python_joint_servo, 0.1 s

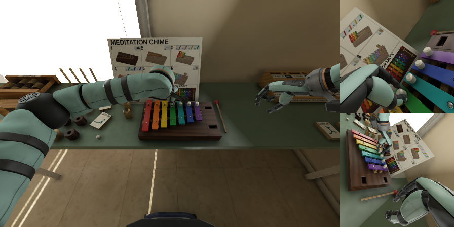R joints 59 105 -32 120 122 -63 21, 491 -304 952, 0 0 -100, 82 57 0, 13, tips 13 21 105, 13 57 106, 5 37 62. L joints 94 38 -66 95 77 -89 91, 601 -13 857, 1 -3 -100, -96 26 -2, 4, tips 13 -26 104, 14 -50 106, 6 -37 55. Torso joints 133. Base. Head 0 34. Camera 227 -1 1233, 64 0 -77, 0 -100 0
right.servo_j([1.025, 1.836, -0.556, 2.098, 2.133, -1.091, 0.364])
right.gripper.move(0.013)
right.move_thumb(0.013, 0.021, 0.105)
right.move_index(0.013, 0.057, 0.106)
right.move_middle(0.005, 0.037, 0.062)
left.servo_j([1.639, 0.655, -1.160, 1.661, 1.349, -1.559, 1.594])
left.gripper.move(0.004)
left.move_thumb(0.013, -0.026, 0.104)
left.move_index(0.014, -0.050, 0.106)
left.move_middle(0.006, -0.037, 0.055)
torso.move(0.133)
base.move(0.000, 0.000, 0.000)
head.move(0.001, 0.590)

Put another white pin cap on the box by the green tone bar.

right.gripper.move(0.014)
left.servo_j([1.637, 0.655, -1.161, 1.664, 1.347, -1.560, 1.597])
left.gripper.move(0.000)
left.move_thumb(0.014, -0.031, 0.103)
left.move_index(0.014, -0.045, 0.104)
left.move_middle(0.006, -0.037, 0.056)
head.move(0.002, 0.589)
